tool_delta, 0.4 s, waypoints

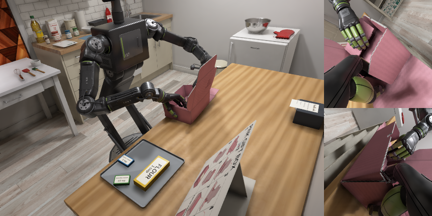R 42 642 923, 48 84 -26, 55 -6 83, 58, tips 15 19 124, 22 90 125, 5 94 126, -12 93 122, -27 87 110. L 179 658 1087, 14 94 -30, 68 13 72, 0, tips 14 -42 123, 24 -54 126, 4 -53 124, -13 -51 123, -28 -52 109. Base. Camera 1519, -4 55 83, 100 7 0

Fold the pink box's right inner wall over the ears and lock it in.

R498492500498499501486t503530492i499478499m499489499r500497500l500501500 L507506517499502500500t505470485i495519491m500508496r502507497l500501499 B500500500
